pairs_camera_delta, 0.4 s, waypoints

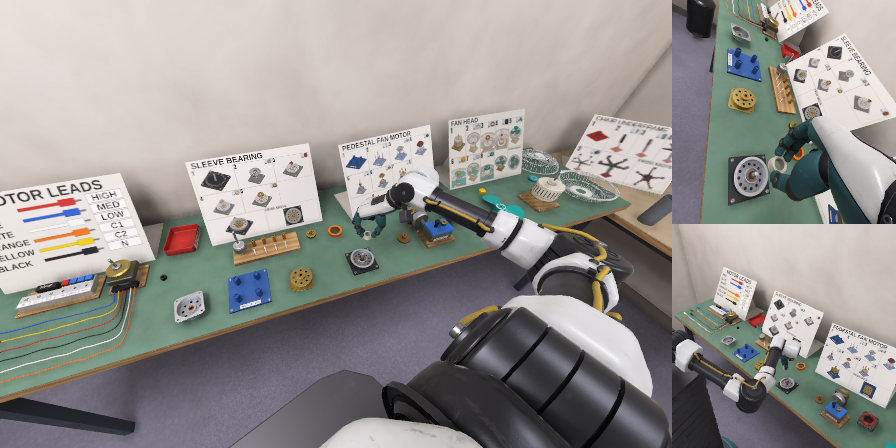R 97 26 738, 0 70 71, -96 -20 20, 19, tips 15 30 124, 23 64 125, 7 64 125, -10 41 61, -22 40 55. Base. Head -34 45. Camera 708, 0 -70 -72

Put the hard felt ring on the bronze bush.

position x=-5 y=+41 z=+55 rotation rx=+0.0 ry=-0.4 rz=-0.4 grip=-15 thumb thumb_x=+0 thumb_y=+3 thumb_z=+0 index index_x=+0 index_y=-1 index_z=+0 middle middle_x=+0 middle_y=-2 middle_z=-1 ring ring_x=+0 ring_y=+0 ring_z=+0 little little_x=+0 little_y=+0 little_z=+0 | base forward=+0 left=+0 turn_left=+0.0
